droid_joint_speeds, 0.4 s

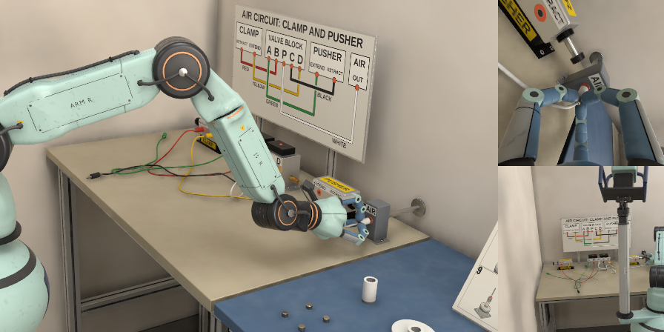R joints 21 57 88 -29 -49 75, 720 -205 50, 95 0 -30, 16 -86 49, 8, tips 0 -12 133, 9 5 131, -12 7 133. Torso joints 278. Base. Camera -275 -1205 671, 53 78 -34, 83 -55 4

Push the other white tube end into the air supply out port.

[-0.01, 0.04, -0.11, -0.02, 0.07, 0.04, 0.94, 0.000, 0.000, 0.000, 0.000, 0.000, 0.000, 0.001, 0.000, -0.003, 0.000, -0.001, 0.000, 0.000]
